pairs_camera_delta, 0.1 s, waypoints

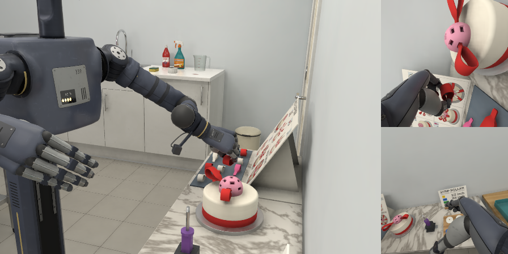R -211 53 586, 42 44 79, 82 18 -54, 96, tips 15 -12 123, 21 106 124, 4 106 125, -13 107 122, -28 104 102. L 132 104 1127, 40 54 74, -81 -17 56, 3, tips 15 -33 124, 16 -58 125, 7 -43 69, -10 -41 61, -21 -39 56. Base. Camera 545, 2 -96 -29

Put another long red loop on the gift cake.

R: position x=+0 y=+0 z=+0 rotation rx=+0.2 ry=+0.0 rz=+0.9 thumb thumb_x=+0 thumb_y=+0 thumb_z=+0 index index_x=+0 index_y=+0 index_z=+0 middle middle_x=+0 middle_y=+0 middle_z=+0 ring ring_x=+0 ring_y=+0 ring_z=+0 | L: position x=-34 y=-8 z=-82 rotation rx=-2.4 ry=+16.7 rz=+5.6 grip=-3 thumb thumb_x=+1 thumb_y=-2 thumb_z=+0 index index_x=+0 index_y=+2 index_z=-1 middle middle_x=+0 middle_y=+0 middle_z=+0 ring ring_x=+0 ring_y=+0 ring_z=+0 little little_x=+1 little_y=+0 little_z=+1 | base forward=+0 left=+0 turn_left=+0.0
